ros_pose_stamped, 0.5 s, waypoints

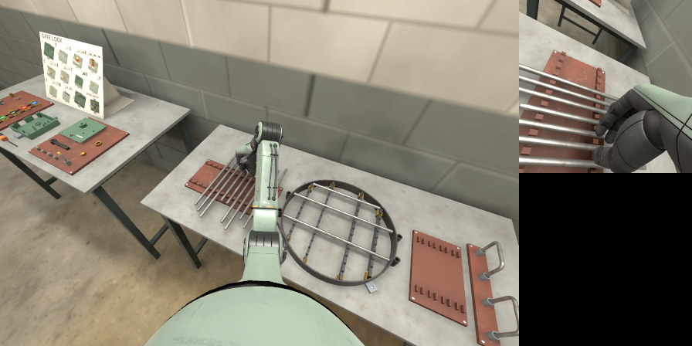R 716 3 94, -10 -9 -99, 80 58 -13, 15, tips 19 39 149, 31 74 150, 8 73 150, -13 48 80. Head -3 49. Camera 108 -5 774, 66 -4 -75, -6 -100 0
pose: {position: {x: 0.7161, y: 0.0028, z: 0.0945}, orientation: {x: -0.453, y: -0.889, z: 0.064, w: 0.022}}
gripper: {position: 0.0153}
thumb: {thumb_x: 0.0191, thumb_y: 0.0389, thumb_z: 0.1485}
index: {index_x: 0.0307, index_y: 0.0736, index_z: 0.1505}
middle: {middle_x: 0.0083, middle_y: 0.0731, middle_z: 0.1500}
ring: {ring_x: -0.0135, ring_y: 0.0484, ring_z: 0.0798}
head: {pan: -0.056, tilt: 0.849}

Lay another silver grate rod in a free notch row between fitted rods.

pose: {position: {x: 0.7511, y: 0.1370, z: 0.0773}, orientation: {x: -0.269, y: -0.960, z: 0.070, w: 0.020}}
thumb: {thumb_x: 0.0192, thumb_y: 0.0387, thumb_z: 0.1486}
index: {index_x: 0.0307, index_y: 0.0737, index_z: 0.1505}
middle: {middle_x: 0.0083, middle_y: 0.0728, middle_z: 0.1500}
ring: {ring_x: -0.0134, ring_y: 0.0484, ring_z: 0.0799}
